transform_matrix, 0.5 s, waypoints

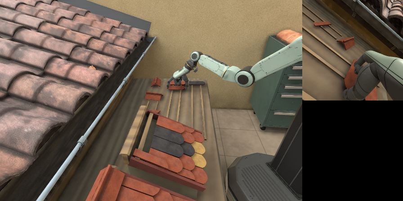R 509 -552 837, -2 1 -100, 94 -35 -3, 72, tips 18 7 148, 27 50 76, 5 146 147, -13 45 71. Base. Camera 862 491 1468, -10 -83 -55, -98 18 -10
matrix: 0.347 0.938 -0.025 0.509 0.938 -0.347 0.010 -0.552 0.001 -0.027 -1.000 0.837; gripper: 0.072; thumb: 0.018 0.007 0.148; index: 0.027 0.050 0.076; middle: 0.005 0.146 0.147; ring: -0.013 0.045 0.071
base: 0.000 0.000 0.000

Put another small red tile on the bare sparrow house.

matrix: 0.347 0.938 -0.024 0.509 0.938 -0.347 0.011 -0.552 0.002 -0.026 -1.000 0.873; gripper: 0.057; thumb: 0.018 0.015 0.149; index: 0.027 0.050 0.077; middle: 0.005 0.140 0.149
